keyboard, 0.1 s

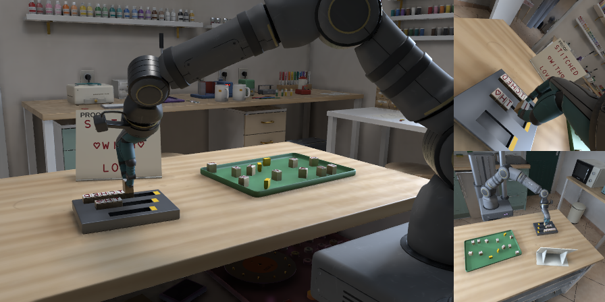R -181 239 794, 0 100 -1, -44 1 90, 7, tips 13 26 104, 13 53 105, 6 37 53. Base. Camera 307, 0 22 97, 100 -1 0

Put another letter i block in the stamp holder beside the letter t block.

> f2 x7
